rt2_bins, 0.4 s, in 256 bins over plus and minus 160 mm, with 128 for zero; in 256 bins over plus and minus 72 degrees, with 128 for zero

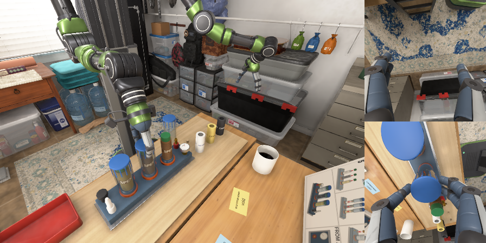R 640 -144 1021, 0 -1 -100, -100 5 0, 51, tips 0 -34 145, 12 34 147, -12 34 147. L 441 593 970, 0 0 -100, -100 0 0, 126, tips 0 75 145, 12 -74 147, -12 -74 147. Base. Camera 1014 -248 1383, -68 44 -59, 55 84 -1

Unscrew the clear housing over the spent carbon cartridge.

0 127 128 128 128 128 80 132 128 123 128 128 132 128 128 131 128 128 128 128 128 128 128 0 128 128 128 128 128 128 128 128 128 128 128 128
